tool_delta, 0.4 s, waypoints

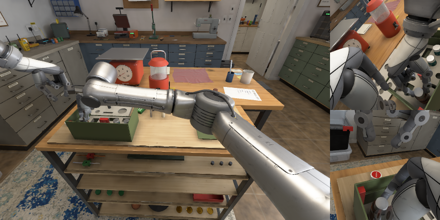R -331 361 435, -26 94 -23, -67 0 74, 9, tips 16 33 134, 17 68 135, 7 48 68, -11 47 60. L -380 255 436, 0 100 0, -51 0 -86, 10, tips 15 -32 134, 16 -70 136, 7 -47 80, -11 -44 71. Base. Head 3 36. Camera 1299, 0 59 81, 100 0 0

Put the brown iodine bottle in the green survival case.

R499500502500500500491t500506499i500494499m500500501r500500501 L500500500500500500499t500501500i500500500m500500500r500500500 B500500500
